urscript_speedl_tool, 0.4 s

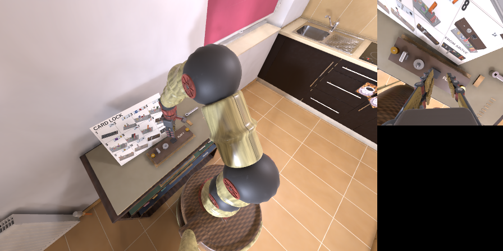R -100 775 446, -2 100 -1, 25 1 97, 37. Base. Camera 905, 0 84 54, 100 0 0

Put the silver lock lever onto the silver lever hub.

speedl(in_tool([-0.063, 0.167, 0.015, 0.00, 0.00, -0.71]), a=5)
rq_move(184)
set_base([0.000, 0.000, 0.000])
